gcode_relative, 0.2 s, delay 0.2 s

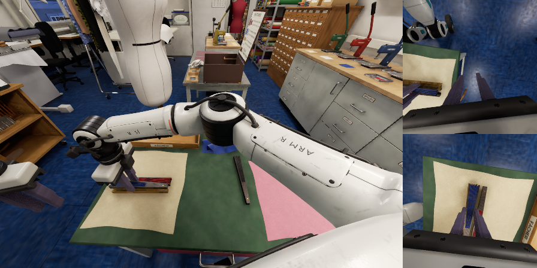R 447 147 826, 0 0 -100, 94 -34 0, 24. L 424 364 874, 1 0 -100, 5 100 0, 39. Base. Head -17 43. Camera 149 -25 1297, 70 -22 -68, -30 -95 0

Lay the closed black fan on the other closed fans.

T1 G91 G1 X0.0 Y0.0 Z0.0 A0.0 B0.0 C0.0 S9.9
T2 G91 G1 X-0.2 Y0.1 Z0.7 A0.0 B0.1 C0.6 S38.7
